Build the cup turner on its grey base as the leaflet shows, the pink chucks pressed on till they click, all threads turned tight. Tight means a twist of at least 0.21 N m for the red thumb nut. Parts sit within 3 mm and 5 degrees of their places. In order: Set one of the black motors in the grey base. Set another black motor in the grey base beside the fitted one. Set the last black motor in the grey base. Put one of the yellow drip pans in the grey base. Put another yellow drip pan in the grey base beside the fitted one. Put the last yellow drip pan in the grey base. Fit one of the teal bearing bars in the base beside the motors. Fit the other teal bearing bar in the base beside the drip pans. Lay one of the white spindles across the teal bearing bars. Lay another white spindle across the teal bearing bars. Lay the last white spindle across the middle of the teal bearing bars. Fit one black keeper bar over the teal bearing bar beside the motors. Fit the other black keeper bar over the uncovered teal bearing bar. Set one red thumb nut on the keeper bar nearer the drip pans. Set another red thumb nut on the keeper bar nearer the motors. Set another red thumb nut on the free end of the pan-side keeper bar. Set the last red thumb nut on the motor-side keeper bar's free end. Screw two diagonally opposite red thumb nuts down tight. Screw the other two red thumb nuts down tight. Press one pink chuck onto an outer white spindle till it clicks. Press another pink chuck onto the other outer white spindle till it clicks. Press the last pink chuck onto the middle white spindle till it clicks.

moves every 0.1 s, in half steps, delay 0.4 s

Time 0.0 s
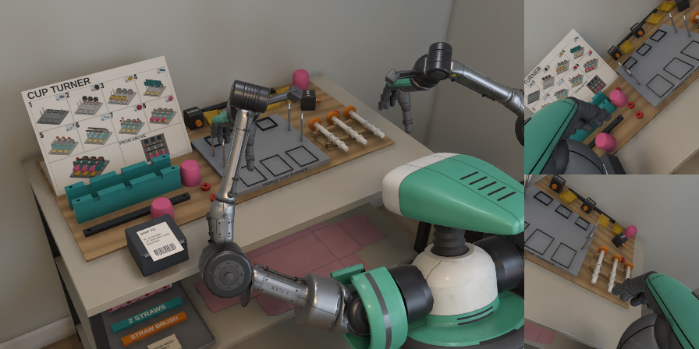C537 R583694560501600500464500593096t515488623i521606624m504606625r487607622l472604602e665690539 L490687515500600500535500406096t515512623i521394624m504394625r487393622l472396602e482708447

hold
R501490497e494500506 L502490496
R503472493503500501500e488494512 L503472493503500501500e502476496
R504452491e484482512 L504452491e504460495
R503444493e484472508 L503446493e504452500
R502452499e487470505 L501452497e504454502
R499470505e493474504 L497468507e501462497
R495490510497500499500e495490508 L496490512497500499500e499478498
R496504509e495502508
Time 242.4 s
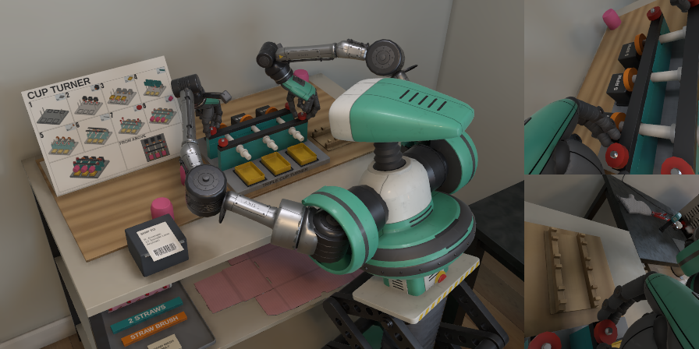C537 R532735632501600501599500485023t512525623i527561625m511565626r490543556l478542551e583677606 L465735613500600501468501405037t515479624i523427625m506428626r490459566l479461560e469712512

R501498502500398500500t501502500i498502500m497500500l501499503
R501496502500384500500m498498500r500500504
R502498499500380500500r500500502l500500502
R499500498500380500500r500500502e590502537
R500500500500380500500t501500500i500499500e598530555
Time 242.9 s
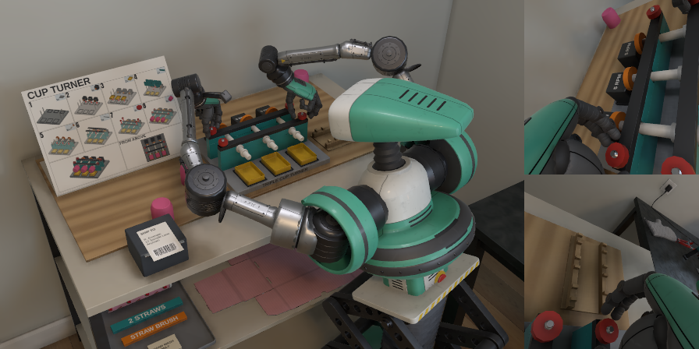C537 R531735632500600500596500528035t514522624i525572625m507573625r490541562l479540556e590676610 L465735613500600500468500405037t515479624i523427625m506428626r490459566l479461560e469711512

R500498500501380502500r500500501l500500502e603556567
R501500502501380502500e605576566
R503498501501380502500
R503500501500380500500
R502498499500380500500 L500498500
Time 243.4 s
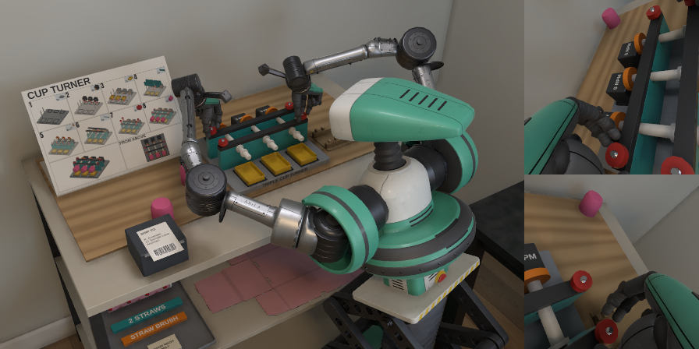C537 R531735632501600500514500599032t515523624i524570625m506571625r490540566l478539558e612679620 L465735613500600500468500405037t515479624i523427625m506428626r490459566l479461560e469712512

R500502500500378500500
R500502500500388500500
R499500503500404500500
R498500501498432501500
R500500500498466501500
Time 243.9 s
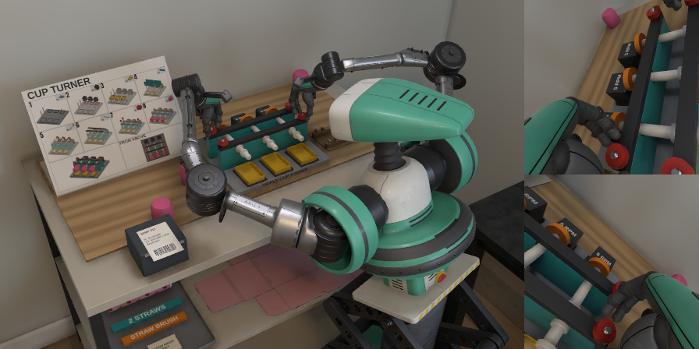C537 R532735632501600500428500569032t515523624i524570625m506571625r490540566l478539559e635697629 L465735613500600500468500405037t515479624i523427625m506428626r490459566l479461560e469712512

hold
hold
hold
hold
hold
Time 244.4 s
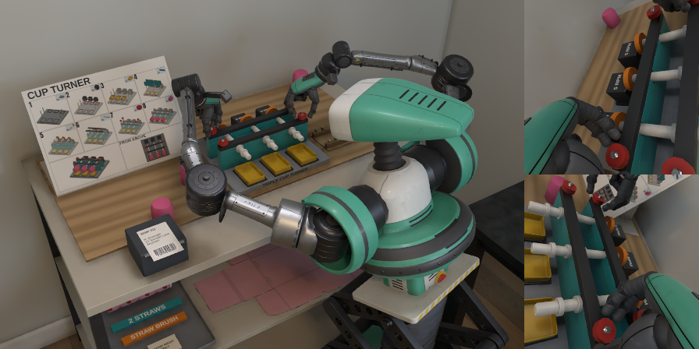C537 R531735632500600501401500516032t515523624i524570625m506571625r490540566l478539559e639704630 L465735613500600500468500405037t515479624i523427625m506428626r490459566l479461560e469712512

R499502498
hold
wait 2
Rt500502500i500497500m500497500
Rt500504500i500495500m500495500
R502500499500502500500m500495500
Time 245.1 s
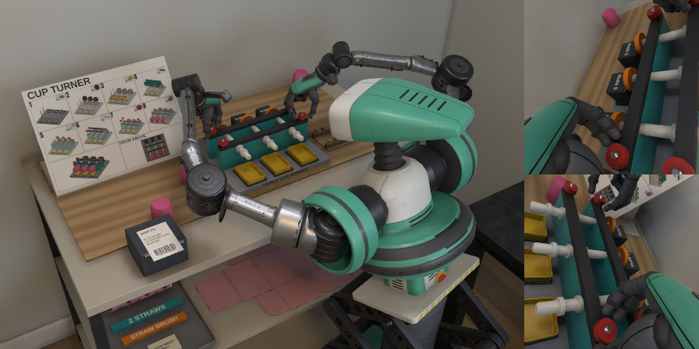C537 R531736632500600501401500516031t515523624i524569625m506570625r490540566l478539559e639704630 L465735613500600500468500405037t515479624i523427625m506428626r490459566l479461560e469712512

R502500499500504500500t500504500i500495500m500495500
R500498500500508500500t500499500i500495500m500495500e502490496
R500498500500514500500i500495500m500495500
R499498498500534500500i499500500m500495500
R502500499500552500500t500506499i499496499m500498499
R502500499500564500500t501518495i498491497m500493496r500500498l501500498
R502500499500562500500t503527491i498486495m499487493r500500497
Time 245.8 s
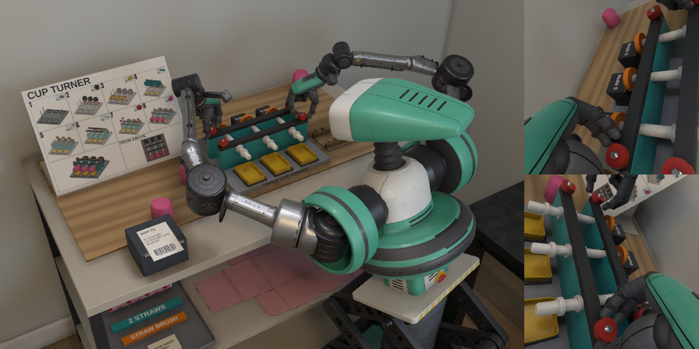C537 R531736632500600501402500520023t515525624i524564626m506563625r490540566l478539559e639702630 L465735613500600500468500405037t515479624i523427625m506428626r490459566l479461560e469712512

R501498502500540500500t504527491i498486495m499485493r500500497l501500497
R501498502500516500500t506527491i497486495m499485493r500500497
Rt508528490m500485493r500500497l500500498
Rr500500497l500500498
Ri497486494r500500497l500501498
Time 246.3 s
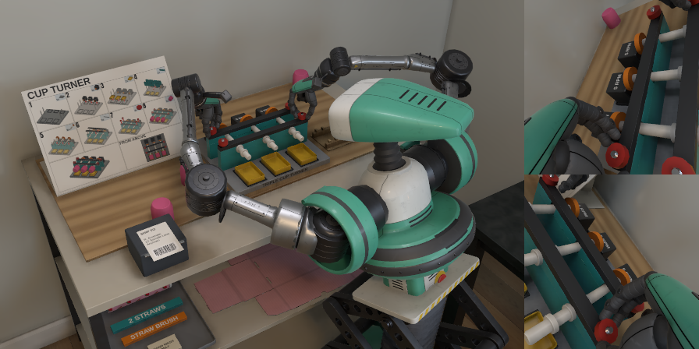C537 R531736632500600500421500562018t512528623i525561625m506562625r490540563l479539557e635698629 L465735613500600500468500405037t515479624i523427625m506428626r490459566l479461560e469712512

R501498502500514500500t508528489l501501498
R503498501500538500500t509528489r500501497l500501498e480474493
R503498501500558500500
R501498502500566500500
R502498503500554500500t513527490m499484492r499501499l500501498
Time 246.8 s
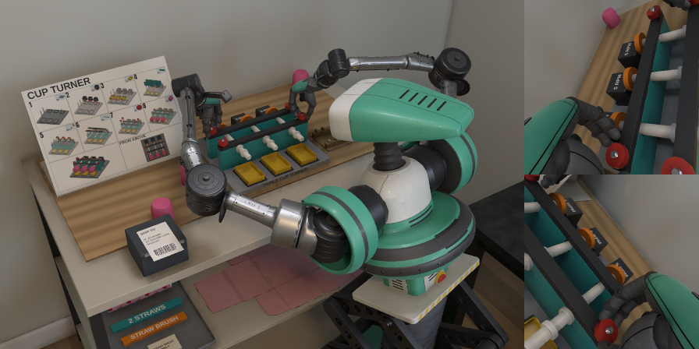C537 R531736632500600500422500563017t512529624i525561625m506561625r490540559l479540554e635697629 L465735613500600500468500405037t515479624i523427625m506428626r490459566l479461560e469712512

R503498501500530500500t516527490i496486495
hold
Rt517528489r500501499
hold
Rt518528489m497485493
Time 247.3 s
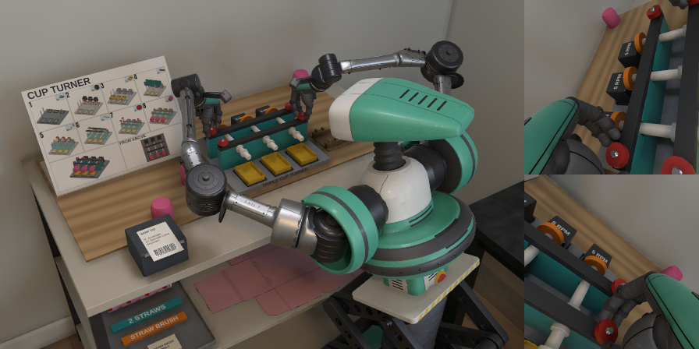C537 R531736632500600500456500590015t508530623i525560624m508561625r490542557l478541551e627691627 L465735613500600500468500405037t515479624i523427625m506428626r490459566l479461560e469712512

hold
Rt520528489i496485494r500501500
R501496497
R498496497t520529488m501487494
Ri495483493m501491496
hold
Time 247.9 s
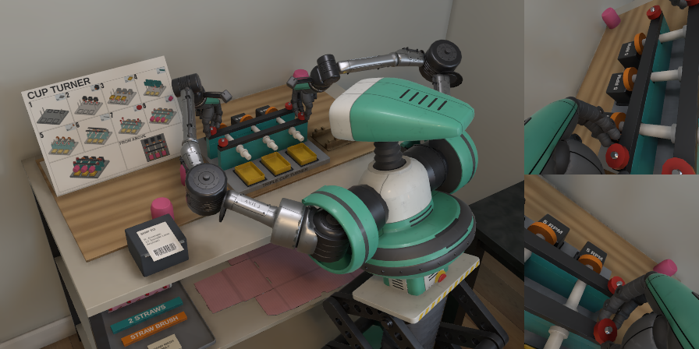C537 R532736632500600500457500590015t509530623i525560625m505560624r490543556l478542551e627691627 L465735613500600500468500405037t515479624i523427625m506428626r490459566l479461560e469712512

hold
R495496496500486500500t514522492i497486495m500493497 L499500498502494499500t500498500i500502500m500502500
R495496496500472500500t505508499i499495499m500498499 L499500498502486499500t500496499m500503499r500500499l500500499
R494496494500476500500t500499500i501500500m500501500 L498500497500474500500t501487498i500507499m500507498r500500497l500499498
Ri501501500 L498498497500460500500t500498500i500502500m500502500r500501500l500499500
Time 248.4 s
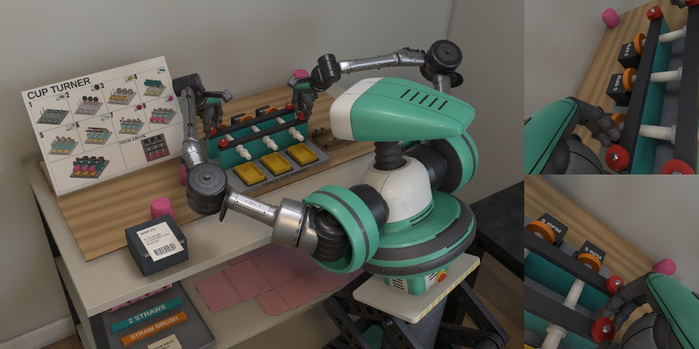C537 R532736632500600500458500591015t511530623i524562625m506558624r490543556l478542551e627691627 L465735613500600500468500405037t515479624i523427625m506428626r490459566l479461560e469712512

Rt500499500i500502500m500502500 L499498498500446500500t500491499i500505499m500505499r500500499l500500499
R497498495t501499500i500502500m500501500 L500498500500438500500t499505501i500497500m500496501r500500501l500500501e501472478
Rt502496500i500505500m500506500r500499501l500499501 L500500500500442500500m500496501
Rt504492500i500507500m501511500r500500503 L500498500500452500500t500506501
Rt503494500i499506500m501511500r500499505l500499504 L500500500500470500500t501502500
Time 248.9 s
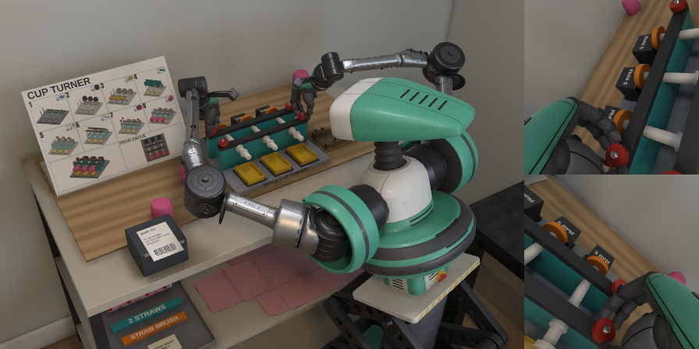C537 R531736632501600500446500584021t510527624i525564626m505561625r490543556l478542551e629693628 L465735613500600500495500400025t515472624i523432625m506433625r490460565l478461559e468710508

Rt502498500m501505500r500497505l501499503
Rr500498505l501499506 Lt500499500
Rr500499505
Rl500499504
Rl500500502
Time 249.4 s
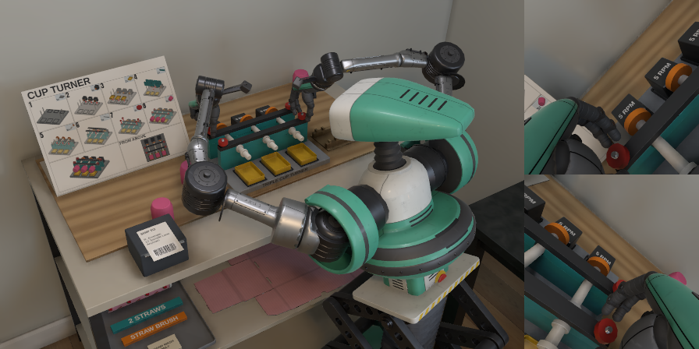C537 R531736632501600500446500584037t514520624i524572626m506573625r490541561l478540554e629693628 L465735613500600500529500404033t515477624i523429625m507430626r490460566l478461560e469706506

Rl500500501
L502498499
R501500502
L503498501
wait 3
Lt500495500i500504500m500506500
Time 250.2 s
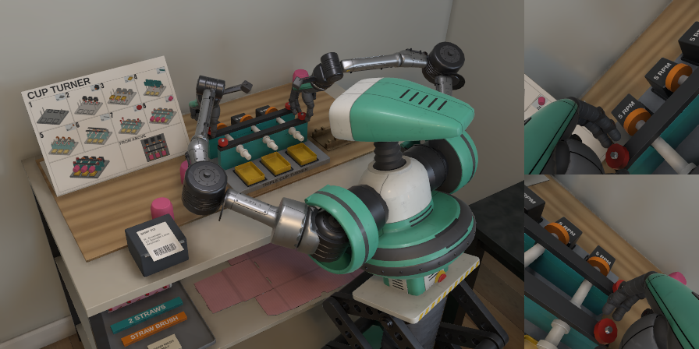C537 R531736632501600500446500584036t514521624i524572626m507573625r490540566l478539559e629693628 L465735613500600500528500404032t515477624i523429625m507430626r490460566l478461560e469706506

L501500497500502500500
Lt500495500i500504500m500506500
L500500500500504500500t500501500i500504501m500506500
L500498500500508500500m500501500
L500500500500516500500i500505500m500500499
L502500499500534500500i500507500
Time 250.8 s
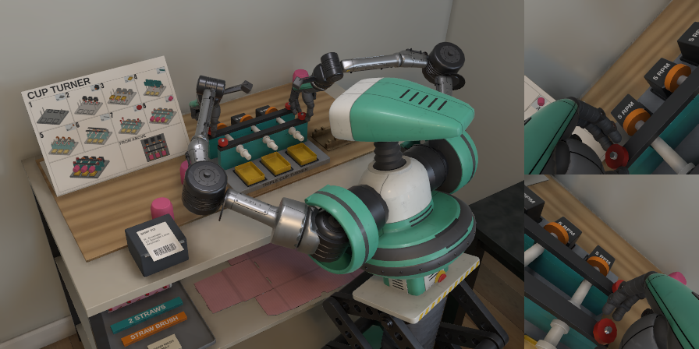C537 R531736632501600500446500584036t514521624i524572626m507573625r490540566l478539559e629693628 L465735613500600500527500404024t515473625i523433625m507435626r490460566l478461560e469706506

L502498499500554500500t500498499i500502499m500502499
L502498499500576500500t501487497i499507497m499507498r500500499l501500499
L499500498500588500500t502477493i498512495m499511496r500500497l501500497e507522543
L502498499500586500500t503469489i497518494m499515494
L502498499502572499500t499478493i498514496m500510496r500500497l501500497
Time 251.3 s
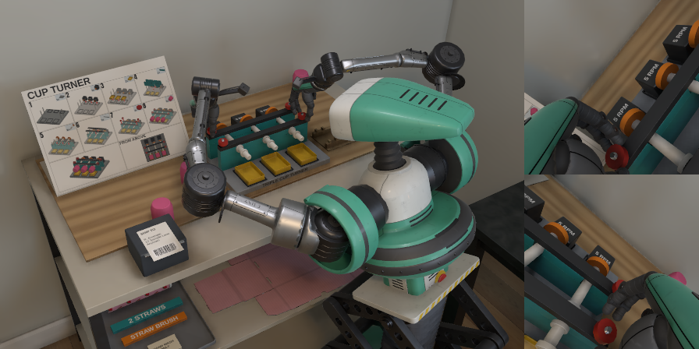C537 R531736632501600500446500584036t514521624i524572626m507573625r490540566l478539559e629693628 L465735613500600500499500400023t515474624i524437626m506436625r490460566l478461560e468708507

L503498498502544499500t496478493i498515495r500500497
Lt493475491i498517494m501510496l500500498
Lt493472489i497517493m501512494r500500497l500500498
L503498498498502501500t492472489l500500498
Lr499499497l500499498
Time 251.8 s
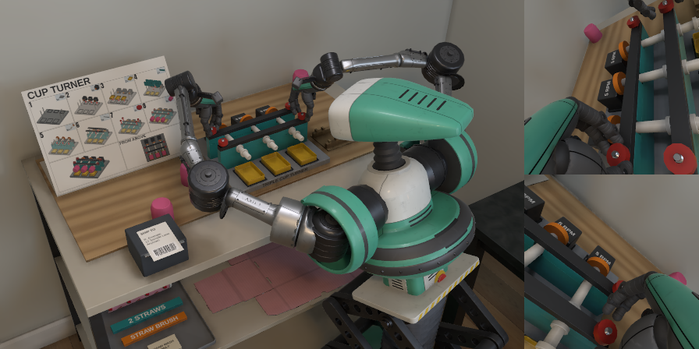C537 R531736632501600500446500584036t514521624i524572626m507573625r490540566l478539559e629693628 L465735613501600501446501416017t522471624i524438626m505440625r491460562l479461556e471713518

Lt492472488i498515494l500499498
hold
L501498497501494502500t495485495i499507497m500506497
L501498497500486500500t500500501i499500500m500501500r501501501l500501501
L501498497500482500500t500501500i499499500m500499500
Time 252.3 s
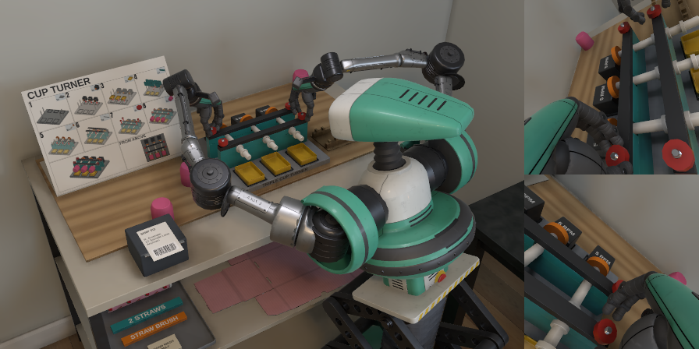C537 R531736632501600500446500584036t514521624i524572626m507573625r490540566l478539559e629693628 L465735613501600500445501417017t521471624i523439625m506439625r490459558l479460552e471713518

L502500499500482500500t500502500i500499500m500499500r500500501
L499500498500486500500t500502500i500498500m500499500
Lt500502500i500498500m500498500
Lt498507500i500491500m500491500r500500502l501500502
Lt496506500i500491500m500489499r500500504l500500503
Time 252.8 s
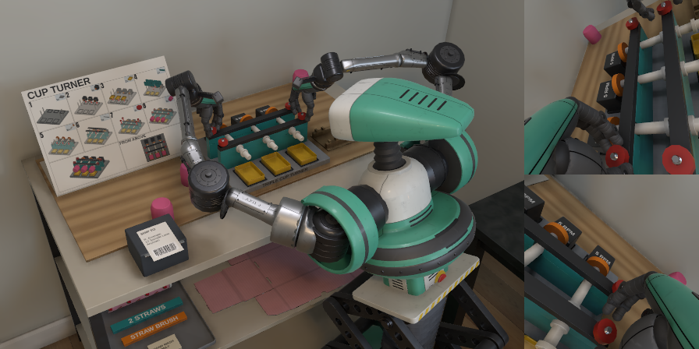C537 R531736632501600500446500584036t514521624i524572626m507573625r490540566l478539559e629693628 L465735613501600500454501411021t521473624i523437625m506437625r491460558l478460553e470713515

Lt496504500m500493500r500501504
Lt497501500r500500502l500500502
R501496497 L502496499t498500500r500500502
R501484497501500502500e500502504 L503482498501500502500m500501500r500500502l500500502e503504505
R502464496e498504508 L503462498t499500500r500500502e513504513
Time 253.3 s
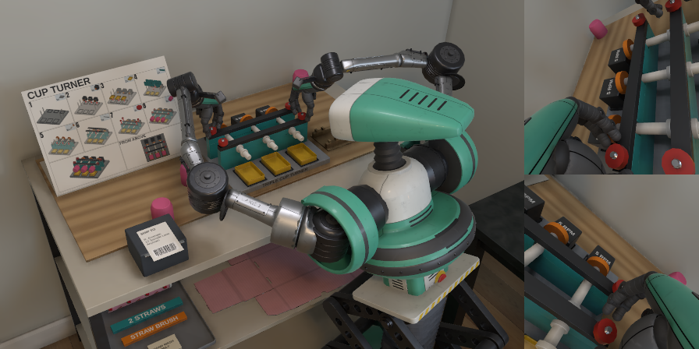C537 R531736632501600500446500584036t514521624i524572626m507573625r490540566l478539559e629693628 L465735613501600500457501410038t517480625i523427626m506426625r490460562l478461556e470713515

R506446499e495500510 L503444498501500502500r500500502l500500502e522496522
R506440499e492494507 L502440496e528488527
R503450501e492488502 L502450499l501500501e528482523
R498464501502500499500e495484499 L500466500e525478515
R497468502e495482499 L498468501e527474514
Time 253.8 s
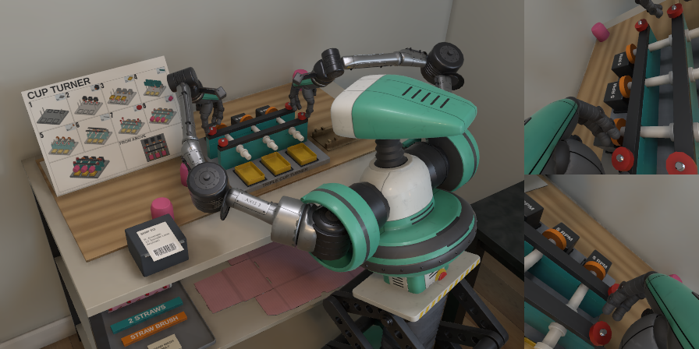C537 R532729631500600501446499584036t514521624i524572626m507572625r490540566l478539559e629693629 L466728612500600501457501410038t515480625i523427626m506427625r490460565l478461558e472713517

R498464501500500500500e493484497 L498464501e531470516
R500470500e496486498 L498472501e532472518
R499488503e495498499 L499490503497500499500e528486516
R498502504499500498500e496508500 L499504503e517500513
hold
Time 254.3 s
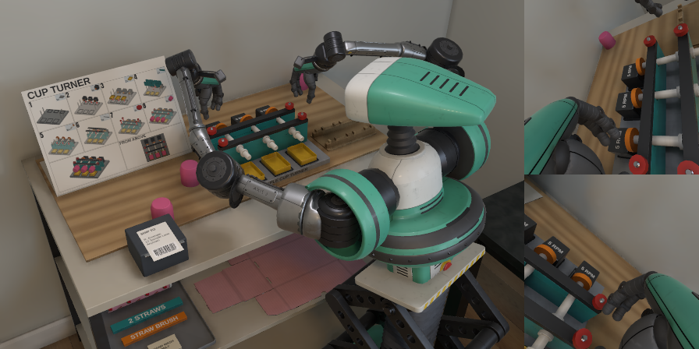C537 R532717632500600501446499584036t514521624i524572626m507572625r490540566l478539559e627689629 L466716612500600501457501410038t515480625i523427626m506427625r490460566l479461559e479706522

hold
hold
L501494497
R504498502502498499500t501496501i500505500m500504501 L504498500500496500500t500504500i500496500m500496500
R508508516509488492500t501490501i500510500m500510501 L510506505501484497500t500506500i500494500m500494500
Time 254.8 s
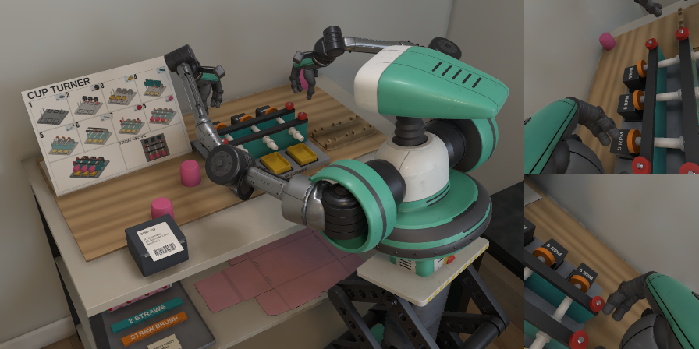C537 R531717632501600500446500584036t514521624i524572626m507572625r490540566l478539559e626690629 L465717613501600500456500410038t515480625i523427626m506427625r490460566l479461559e483705525

R515518533519476484500t500486500i500515499m500515500 L520516514500468493500
R522530552530462475500t500483500i500517500m500517500 L533526520498450489500
R528538570538452470500 L542532524499436487500
R531544591543446467500 L550538528500424484500
R529544604544444469500 L554540531501420483500
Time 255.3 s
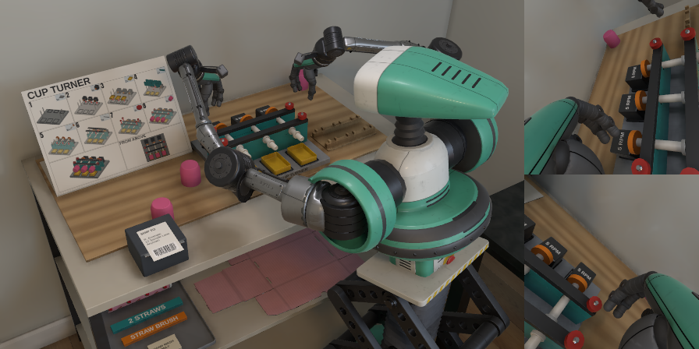C537 R534719637508599509437498577061t515509625i524585625m507585626r490540566l478539559e628690629 L468719615504600500470501404049t515485625i523421626m506421625r490460566l479461559e482708523

R522542615542450473500 L551538527504424484500
R513536616539458479500 L544532523503436486500
R504528605532466488500 L530522515503456489500
R498520594526472493500e512504497 L518514510503472493500
R496516586521478497500e502470496 L510508505502482496500
